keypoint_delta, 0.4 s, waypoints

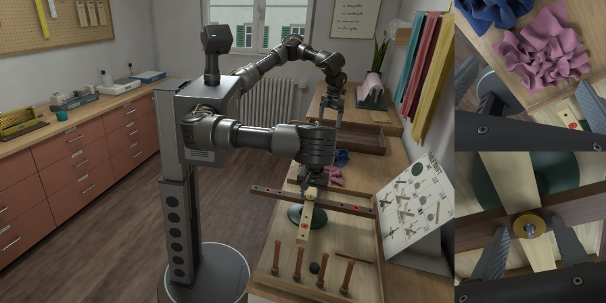R 329 672 946, 9 97 23, -93 0 37, 49. L 507 517 1361, 0 100 0, 42 0 -91, 110. Base. Camera 789, 0 45 89, 100 0 0

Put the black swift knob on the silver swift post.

R499491498496500502505500498 L500500500 B500500500
